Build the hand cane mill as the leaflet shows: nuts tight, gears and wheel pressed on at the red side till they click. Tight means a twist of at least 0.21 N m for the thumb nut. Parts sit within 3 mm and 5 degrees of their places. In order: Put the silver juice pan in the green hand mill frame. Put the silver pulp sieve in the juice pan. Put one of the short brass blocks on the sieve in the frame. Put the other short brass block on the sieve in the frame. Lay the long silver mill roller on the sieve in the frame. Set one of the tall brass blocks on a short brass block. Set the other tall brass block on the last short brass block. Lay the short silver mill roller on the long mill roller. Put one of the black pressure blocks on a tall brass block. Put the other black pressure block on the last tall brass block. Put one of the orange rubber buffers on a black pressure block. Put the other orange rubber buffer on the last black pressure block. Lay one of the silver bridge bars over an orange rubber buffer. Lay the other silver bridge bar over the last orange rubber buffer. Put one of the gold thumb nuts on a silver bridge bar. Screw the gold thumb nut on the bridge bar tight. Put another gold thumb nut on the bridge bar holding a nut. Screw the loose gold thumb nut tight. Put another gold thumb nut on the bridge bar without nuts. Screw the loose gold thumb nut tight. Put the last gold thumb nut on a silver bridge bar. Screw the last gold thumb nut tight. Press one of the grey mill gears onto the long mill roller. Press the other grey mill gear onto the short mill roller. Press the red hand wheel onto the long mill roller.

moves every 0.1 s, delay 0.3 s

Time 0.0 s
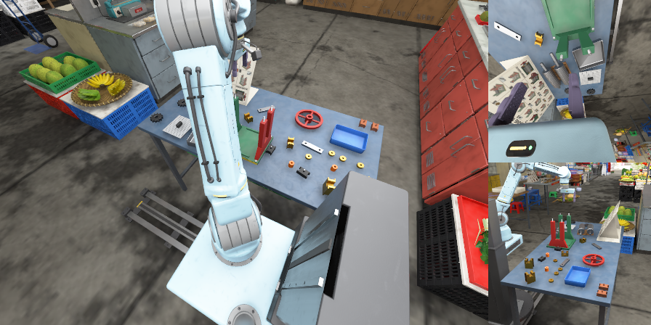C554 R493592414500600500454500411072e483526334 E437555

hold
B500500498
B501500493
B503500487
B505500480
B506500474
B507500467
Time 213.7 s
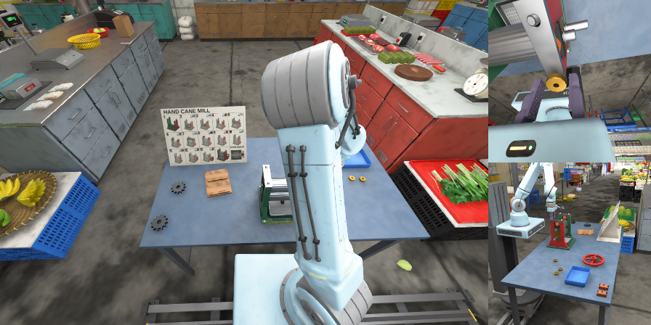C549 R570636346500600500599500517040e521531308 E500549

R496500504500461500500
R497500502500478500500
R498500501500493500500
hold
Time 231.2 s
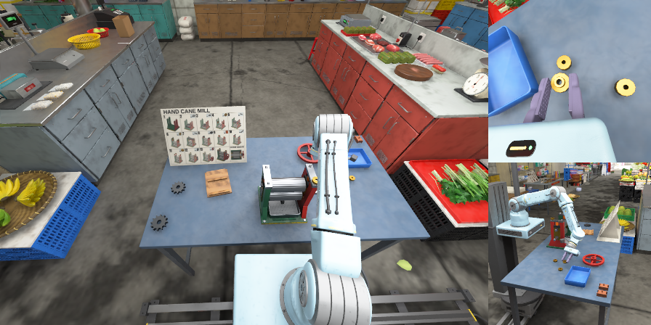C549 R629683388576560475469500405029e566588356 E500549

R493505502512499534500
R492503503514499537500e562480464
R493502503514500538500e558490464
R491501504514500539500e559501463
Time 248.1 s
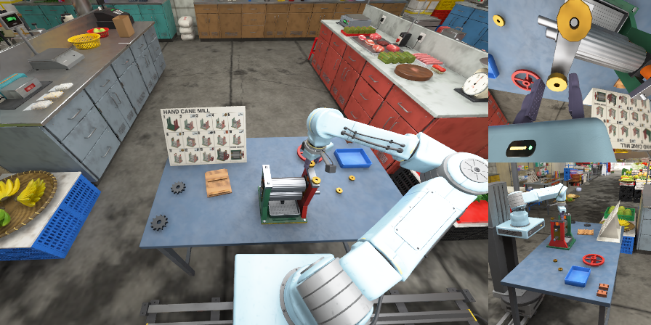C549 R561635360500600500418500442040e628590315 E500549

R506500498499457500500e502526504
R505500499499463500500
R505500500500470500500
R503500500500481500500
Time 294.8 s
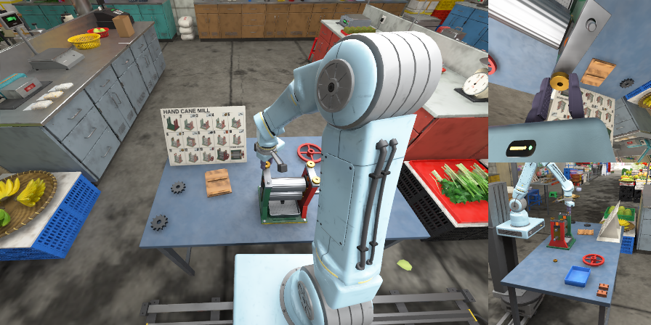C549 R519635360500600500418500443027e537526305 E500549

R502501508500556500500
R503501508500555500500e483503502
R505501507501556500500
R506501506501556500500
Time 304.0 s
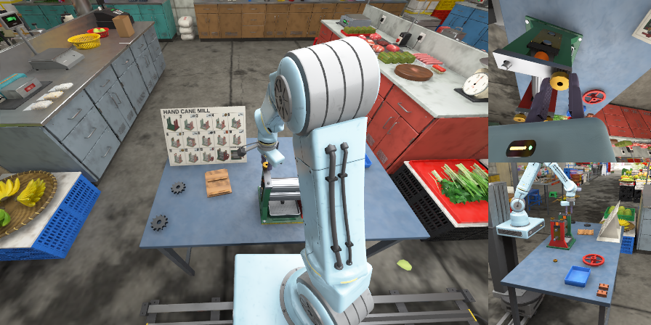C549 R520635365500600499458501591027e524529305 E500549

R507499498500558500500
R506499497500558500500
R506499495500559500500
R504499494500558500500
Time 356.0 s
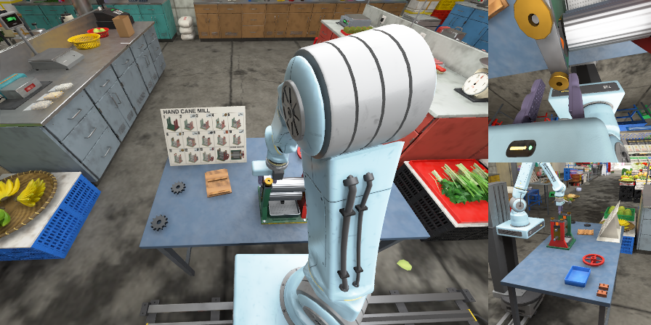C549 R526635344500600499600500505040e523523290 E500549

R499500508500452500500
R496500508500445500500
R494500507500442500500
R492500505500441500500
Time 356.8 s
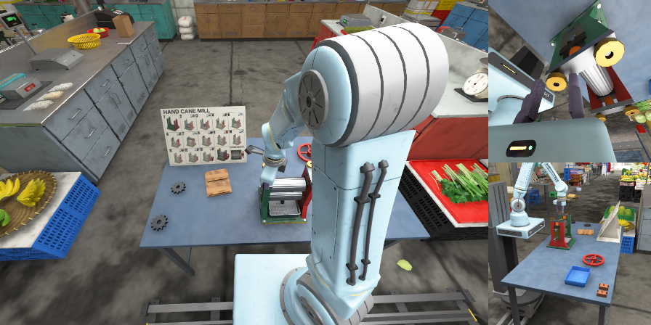C549 R523636348500600500527500596040e529523294 E500549

R492500496500442500500
R493500494500441500500
R495500492500443500500
R497500491500443499500
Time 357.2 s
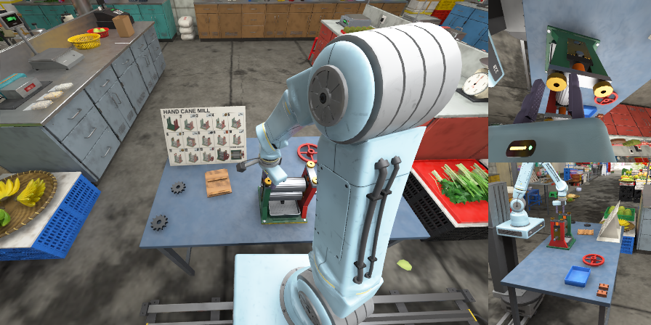C549 R519636348500600500444500583040e532523295 E500549

R498500491500444499500
R500500491500445500500
R502500491500446500500
R504500492500447500500
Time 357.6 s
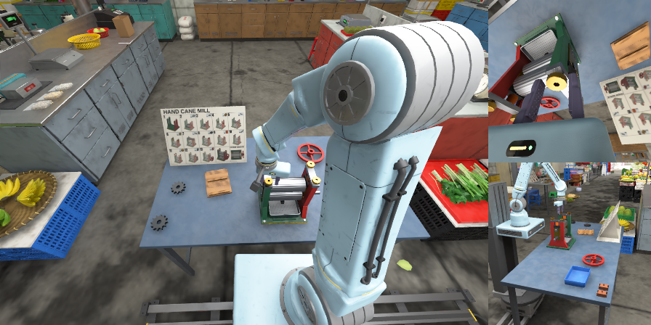C549 R517636344500600500401500510040e535522294 E500549

R505500493500447500500
R507500495500448500500
R508500496500448500500
R508500497500449499500
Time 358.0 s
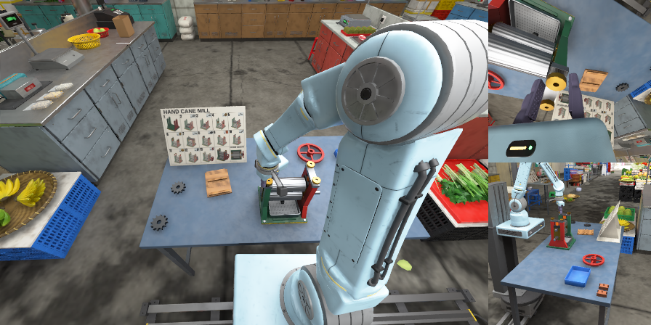C549 R518636341500600500424500435040e539522293 E500549

R508500498500449499500
R508500500500449500500
R508500502499449500500
R508500504499449500500
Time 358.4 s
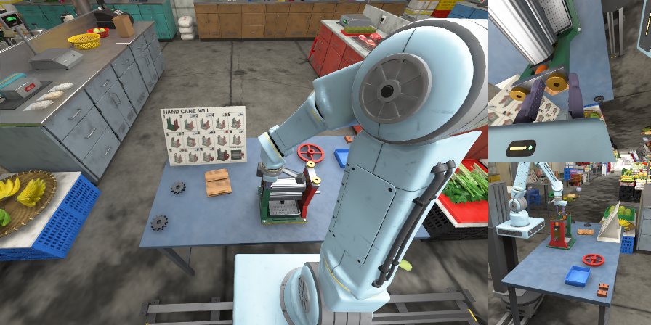C549 R522636339500600500491500400040e543521292 E500549

R507500505500448500500
R506500506500447500500
R504500507500447500500
R503500508500451500500
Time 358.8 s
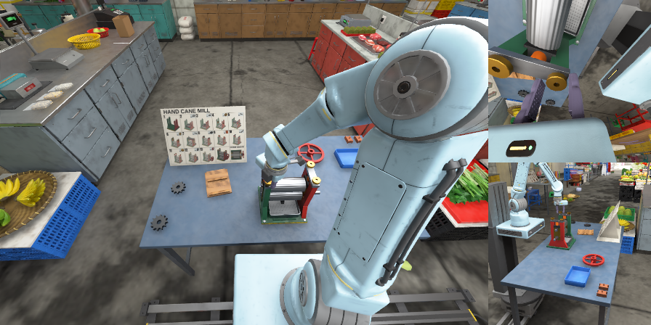C549 R525636340500600499563500422040e548521293 E500549

R502500507500457500500
R501500505500471500500
R500500502499488500500
hold
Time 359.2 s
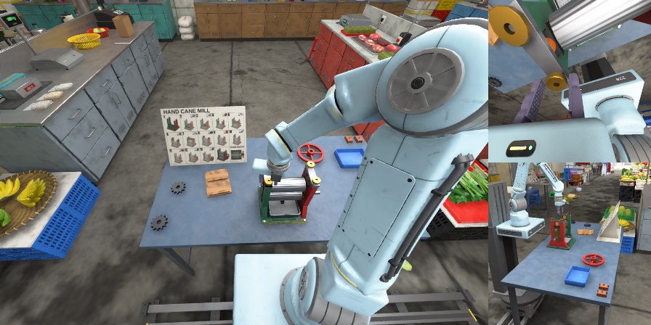C549 R527635343500600500599500487040e553523296 E500549

hold
R498500500
R496500500500501500478
R496500501
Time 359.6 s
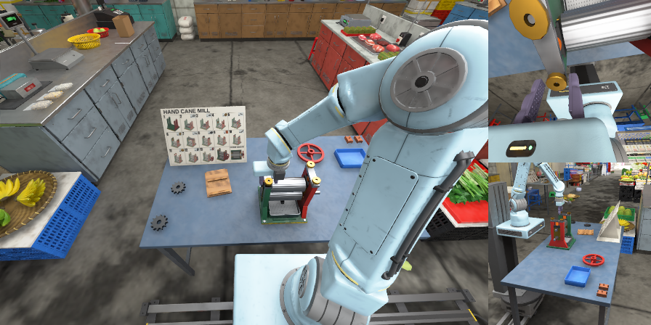C549 R527635344500600499600500506040e555523297 E500549

hold
R500500500
hold
hold
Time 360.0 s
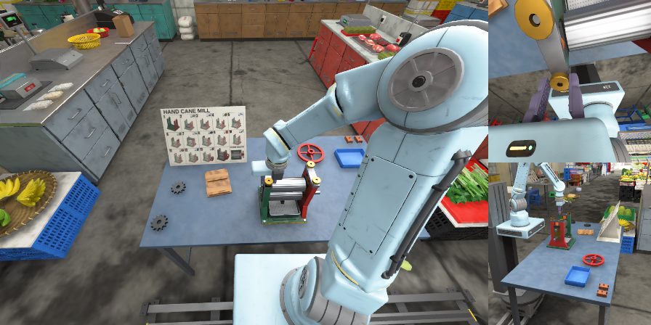C549 R526635344500600499600500505027e554523298 E500549

R500500499500502500500
R500500498501517500500
R500500496501533500500
R499500494500545500500
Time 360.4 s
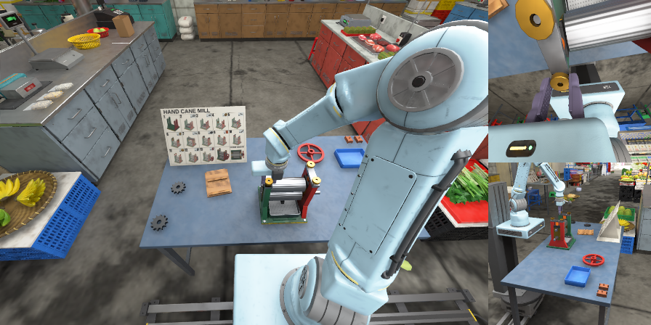C549 R526635344500600499600500504027e554524298 E500549

R498500494500552500500
R496500495500553500500
R495500495500553500500
R494500496500553500500
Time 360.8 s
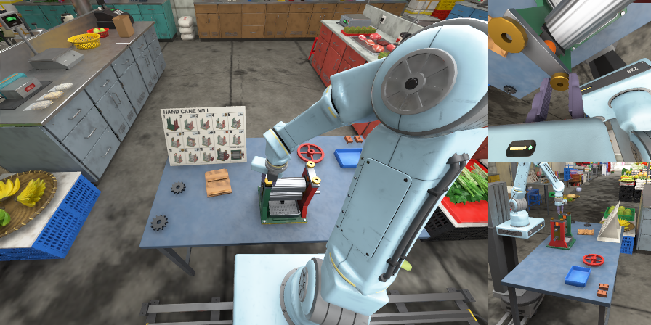C549 R525635342500600500588500453027e551523296 E500549

R493500498501553500500
R493500499501553500500
R493500500501552500500
R493500502501552500500
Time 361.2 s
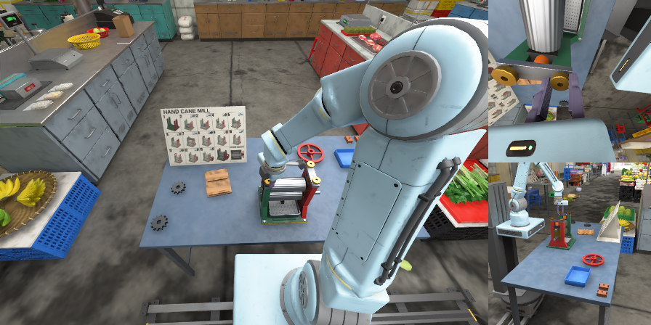C549 R523636340500600499528499404027e546522294 E500549

R493500503501552500500
R494499505501553500500
R495499506501553501500
R496499507501552500500
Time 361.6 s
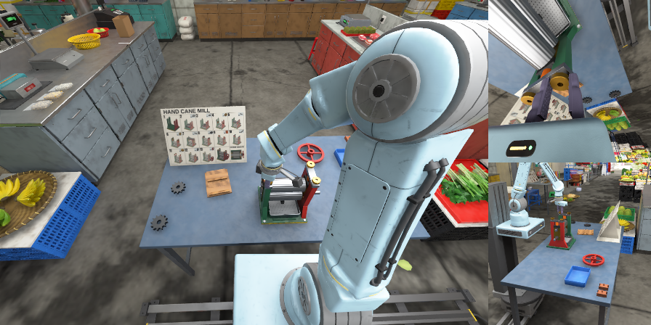C549 R521636341500600500451500413027e542521293 E500549

R497499507501553500500
R498499508501555500500
R500499508501555500500
R501499508501556500500
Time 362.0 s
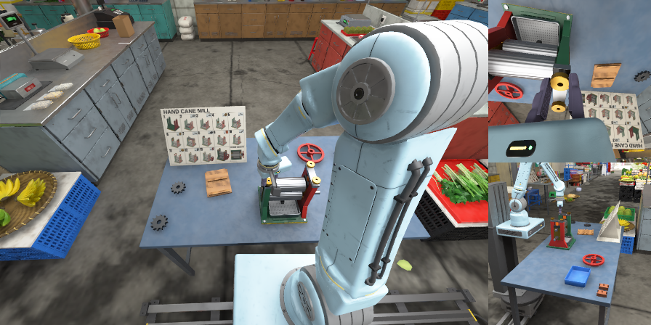C549 R519636343500600500403500474027e538522293 E500549

R503499508500556500500
R505499507500557500500
R506499506501558500500
R507499504501558500500
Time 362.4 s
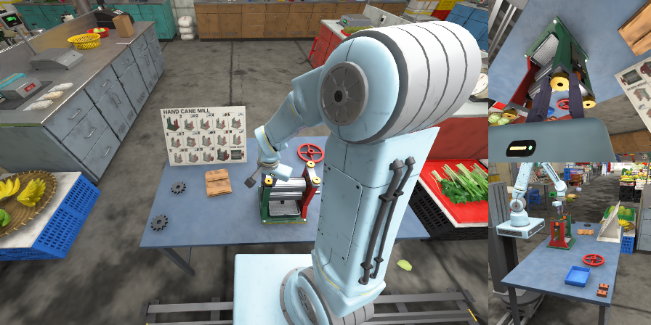C549 R519636345500600500416500554027e535522294 E500549

R507499503500557500500
R508499501500558500500
R508499500500558500500
R507499498500559500500
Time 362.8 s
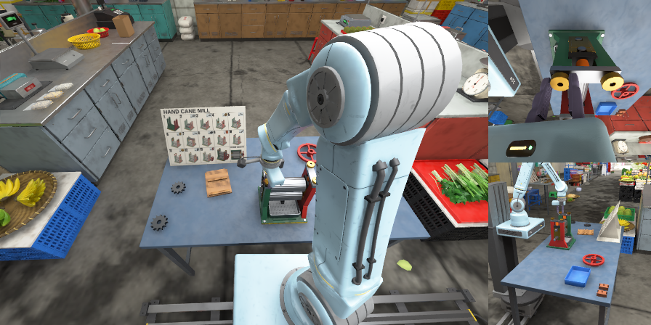C549 R521636347500600500487500599027e531523294 E500549

R506499496500558500500
R506499495500557500500
R504499495500552500500
R503499495500545500500
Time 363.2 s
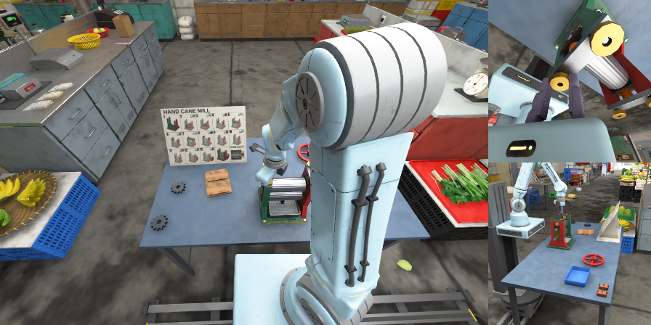C549 R524636346500600500568500574027e528523293 E500549

R502499496500530500500
R501499498500513500500
hold
hold
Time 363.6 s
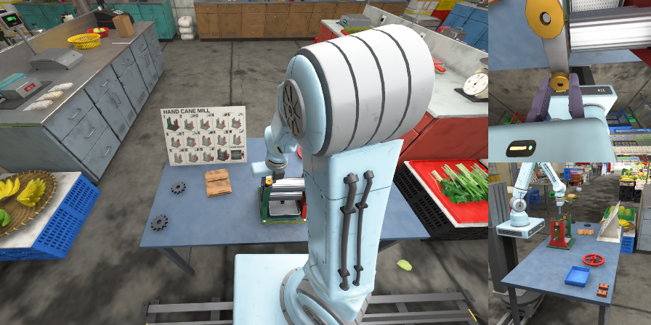C549 R526636344500600500599500510027e524523291 E500549

R501499500500499500515
R501499500500499500513
hold
hold
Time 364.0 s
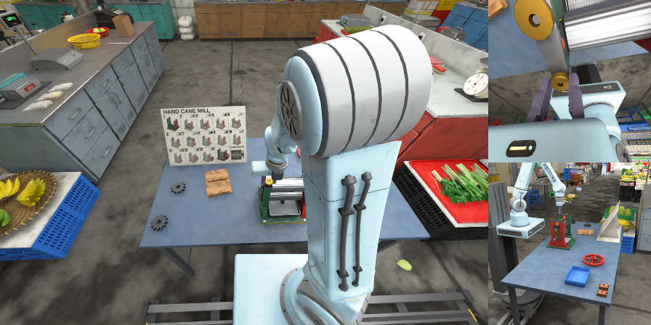C549 R526636344500600500600500504027e523523290 E500549

R500501500500495500500
R502501503500480500500
R503500506500464500500
R500500507500453500500
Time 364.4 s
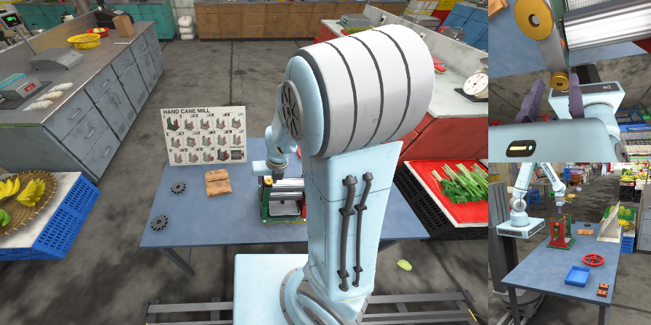C549 R526636344500600500600500506040e523523290 E500549

R496500507500446500500
R493500507500444500500
R492500506500443500500
R491500504500444500500
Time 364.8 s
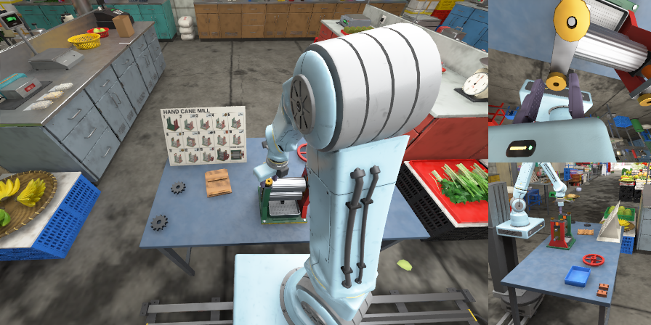C549 R526636346500600500581500558040e526523292 E500549

R491500502500443500500
R491500499500443500500
R491500497500443500500
R492500495500444500500
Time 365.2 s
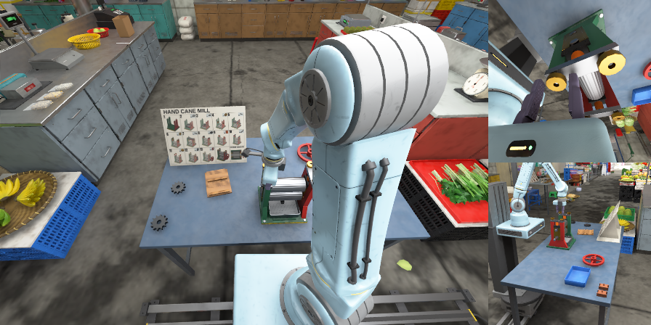C549 R522636348500600500510500600040e529523295 E500549

R493500494500444500500
R494500493500443500500
R495500492500445499500
R497500493500452499500
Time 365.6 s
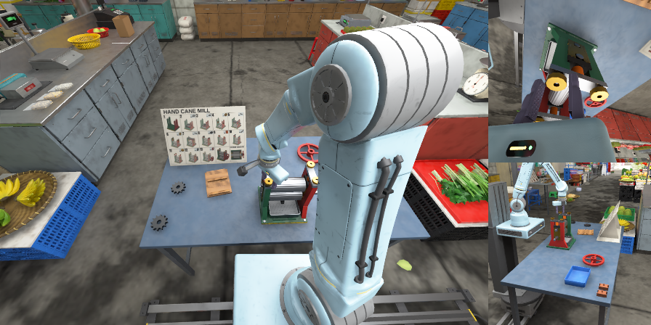C549 R519636347500600500432500573040e532523295 E500549

R499500494500463500500
R500500496500480500500
hold
hold
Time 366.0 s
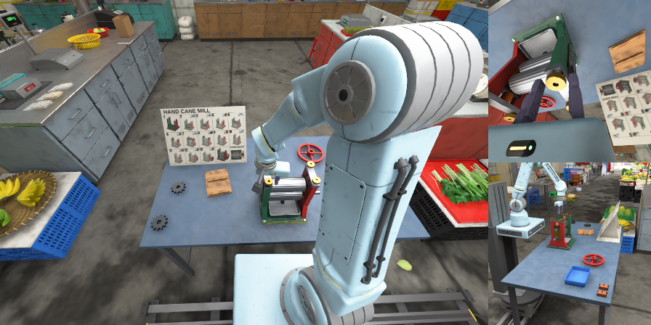C549 R517636344500600500400500506040e536522294 E500549

hold
R503500501
R505499501500500500478
hold
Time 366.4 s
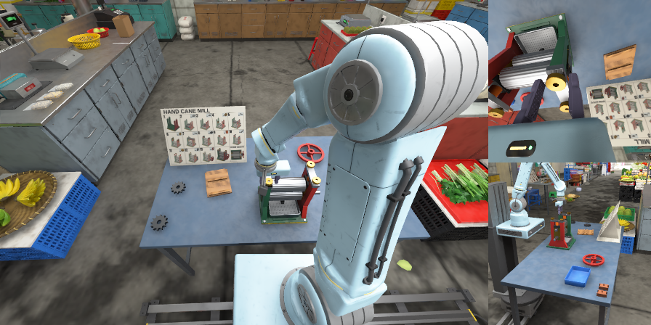C549 R517636343500600500400500495040e536522294 E500549

hold
hold
hold
hold
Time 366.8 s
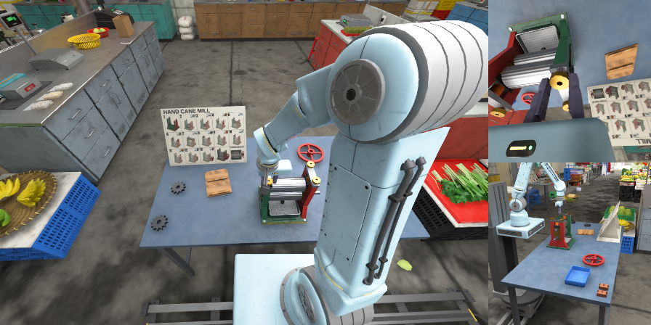C549 R519636344500600500400500495027e537522294 E500549

R499500500500502500500
R499500501500512500500
R499500503500525500500
R500500504500534501500
R501500505500540501500
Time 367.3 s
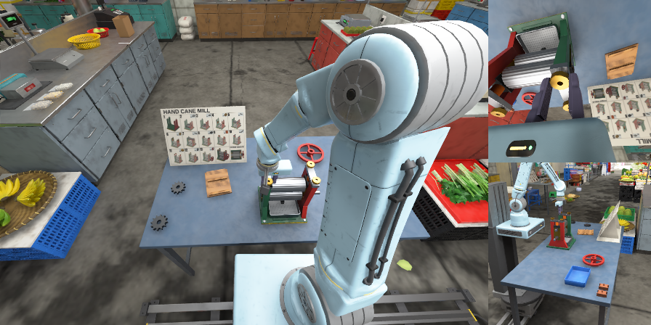C549 R519636344500600500400500496027e537522294 E500549

R501500505500542500500
R502500504500542500500
R502500503500537500500
R502500503500533500500
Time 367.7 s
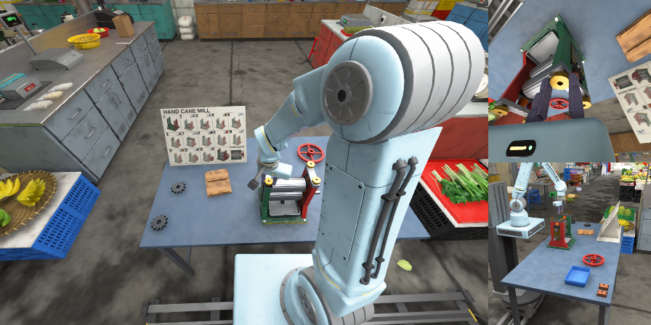C549 R519636345500600500409500542027e535522294 E500549

R502500502501530500500
R503500502501530500500
R503500502500531501500
R503500501500529501500
